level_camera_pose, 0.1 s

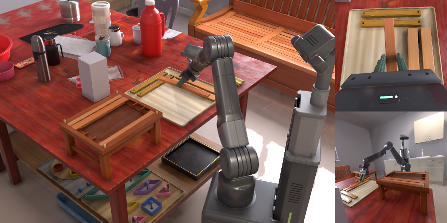R 57 1113 1856, -46 82 35, 59 -1 81, 31. Base. Camera 1201, -1 57 82, 100 1 0
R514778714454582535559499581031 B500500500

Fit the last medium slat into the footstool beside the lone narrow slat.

R509770705451582529546497588020
